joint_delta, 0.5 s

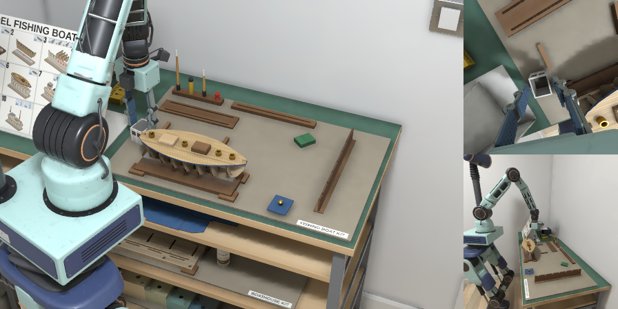R joints -10 36 23 117 -26 32 47, 403 212 865, 0 0 -100, 9 -100 0, 53. Torso joints 378. Camera -630 -931 2017, 60 49 -64, 64 -77 0

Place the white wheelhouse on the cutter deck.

R491512489500491485507500
